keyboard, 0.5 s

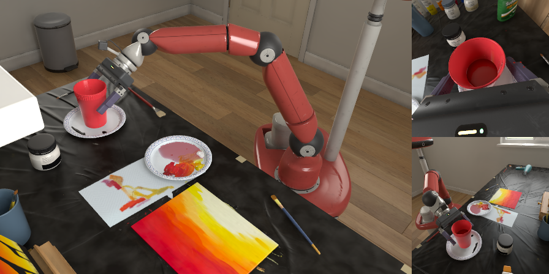R -298 613 917, -64 57 -51, -62 0 78, 110. Camera 1445, 3 63 78, 100 -4 0

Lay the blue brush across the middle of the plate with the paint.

> d91 r61 w42 i8 q2 l1 x4
